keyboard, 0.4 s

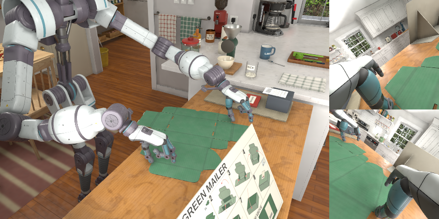R -26 693 754, 23 97 -7, 93 -24 -27, 49, tips 23 12 153, 22 107 155, 8 55 93. L 358 684 1021, 28 92 -29, -63 40 67, 53, tips 21 -7 153, 22 -107 154, 9 -54 93. Base. Camera 725, -1 52 85, 100 2 0

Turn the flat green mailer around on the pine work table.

R> d21 s21 thumb -1 -2 0 L> a40 f2 w48 i3 j2 z3 thumb 0 -1 0
